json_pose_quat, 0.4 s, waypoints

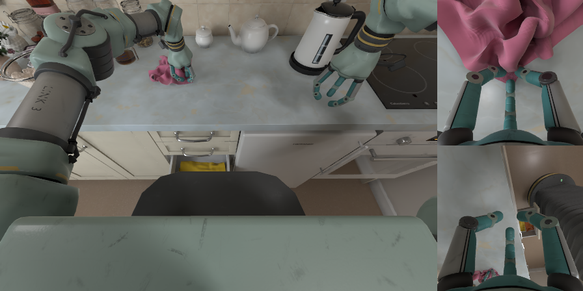R 459 -329 1040, 0 0 -100, -73 68 0, 29, tips 0 -23 147, 19 11 146, -20 11 146. L 699 138 925, 17 -3 -99, 98 -14 17, 18, tips 0 18 147, 15 -7 146, -14 -7 145. Base. Head 0 60. Camera 93 -2 1386, 50 0 -87, 0 -100 0
{"right": {"position": [0.459, -0.329, 1.040], "rotation": [0.002, -0.400, 0.916, -0.001], "gripper": 0.029, "thumb": [0.000, -0.023, 0.147], "index": [0.019, 0.011, 0.146], "middle": [-0.020, 0.011, 0.146]}, "left": {"position": [0.699, 0.138, 0.925], "rotation": [0.065, 0.753, 0.652, 0.055], "gripper": 0.018, "thumb": [0.000, 0.018, 0.147], "index": [0.015, -0.007, 0.146], "middle": [-0.014, -0.007, 0.145]}, "base": [0.000, 0.000, 0.000], "head": [-0.002, 1.046]}

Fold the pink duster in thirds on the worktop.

{"right": {"position": [0.459, -0.329, 1.041], "index": [0.020, 0.011, 0.147], "middle": [-0.020, 0.011, 0.147]}, "left": {"position": [0.636, 0.130, 0.919], "rotation": [0.052, 0.782, 0.620, 0.042], "gripper": 0.023, "index": [0.016, -0.010, 0.148], "middle": [-0.018, -0.011, 0.148]}}
